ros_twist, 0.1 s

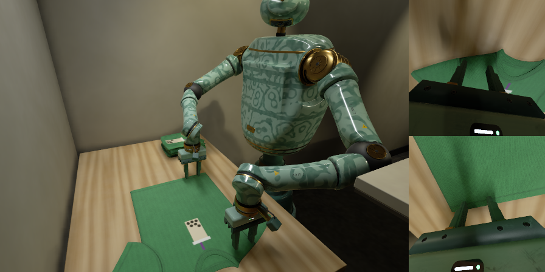R 425 -7 25, 1 0 -100, 100 3 1, 44. L 411 378 28, 1 0 -100, 100 3 1, 44. Base. Camera 694 754 560, -36 -84 -40, -92 39 0

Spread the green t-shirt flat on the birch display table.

right_twist: {linear: {x: 0.002, y: 0.000, z: -0.026}, angular: {x: 0.00, y: 0.00, z: 0.00}}
right_gripper: {position: 0.044}
left_twist: {linear: {x: 0.002, y: 0.001, z: -0.025}, angular: {x: 0.00, y: 0.00, z: 0.00}}
left_gripper: {position: 0.044}
cmd_vel: {linear: {x: 0.000, y: 0.000}, angular: {z: 0.00}}
